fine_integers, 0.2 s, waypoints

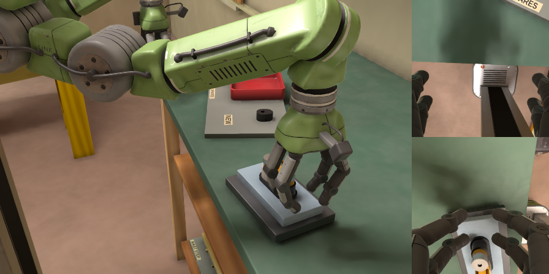R 453 -466 83, 1 0 -100, -100 0 -1, 30, tips 18 -23 147, 18 23 147, -18 23 147, -18 -23 147. L 355 153 96, 0 0 -100, 0 -100 0, 126, tips 18 74 147, 18 -74 147, -18 -74 147, -18 74 147. Base. Camera 168 -927 491, 24 83 -50, 95 -30 -3
45295,-46576,8326,-22191,22173,-59,3038,1847,-2332,14664,1843,2307,14686,-1842,2278,14654,-1842,-2307,14659,35530,15279,9644,-31402,-3,-3,12610,1842,7400,14657,1842,-7407,14654,-1842,-7407,14654,-1842,7408,14654,0,0,0

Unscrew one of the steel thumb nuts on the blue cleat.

45377,-45748,8382,-22218,22190,-42,3032,1847,-2331,14668,1842,2299,14691,-1842,2222,14665,-1842,-2371,14636,35577,15470,9589,-31406,-5,19,12610,1842,7400,14657,1842,-7407,14654,-1842,-7407,14654,-1842,7408,14653,-1,20,0
